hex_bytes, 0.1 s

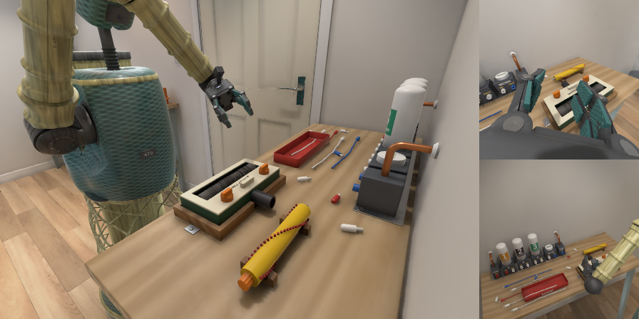R -14 142 640, 39 29 -87, -88 40 -26, 60. Camera 335, -1 41 91, 100 3 0

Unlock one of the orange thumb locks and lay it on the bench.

85084886A7A776389A790
